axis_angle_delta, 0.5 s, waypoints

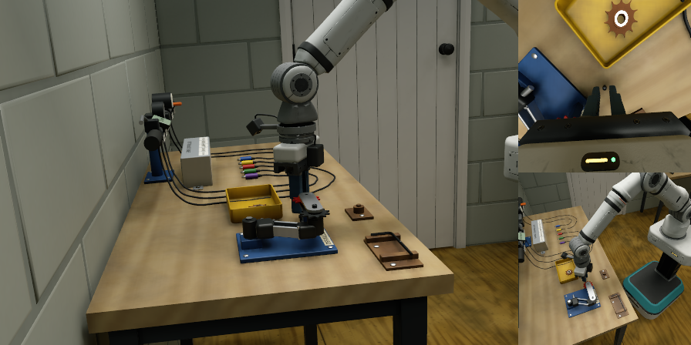R 681 -66 33, 0 0 -100, -75 -66 0, 16. Camera 1099 828 352, -35 -91 -25, -93 37 -7

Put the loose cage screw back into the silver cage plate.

position: 0.0 0.0 -1.3; rotation: 0.17 -0.23 -0.96 0.1
